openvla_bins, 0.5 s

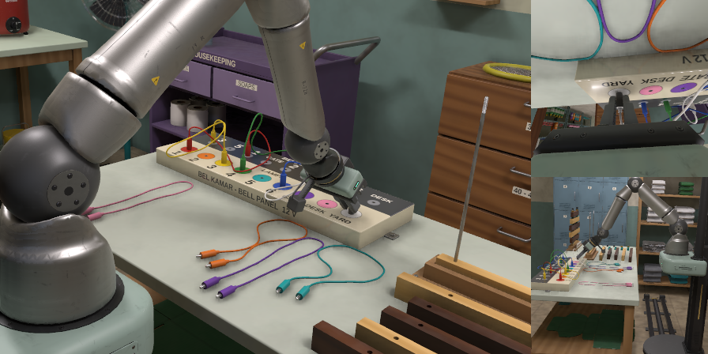R 165 53 1266, 42 51 75, -74 -29 61, 12. Camera 573, 6 -93 -37

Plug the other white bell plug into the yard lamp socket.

129 117 124 128 128 128 0
